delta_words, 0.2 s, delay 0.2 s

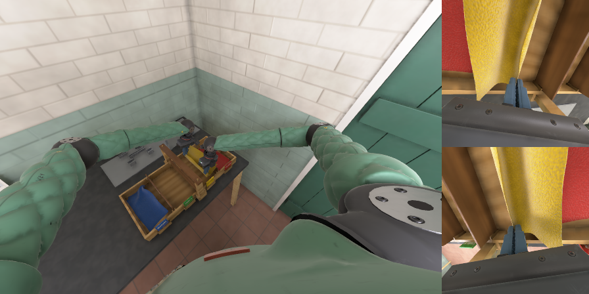R -90 775 483, -20 96 -21, 66 29 69, 3. L -241 776 628, -20 96 -21, -66 -29 -69, 3. Base. Head -20 48. Camera 863, 0 75 66, 100 0 0

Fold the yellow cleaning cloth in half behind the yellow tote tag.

R left 12 down 20 near 13 tipaway 0 open 2 L left 12 down 20 near 14 open 2 B500500500
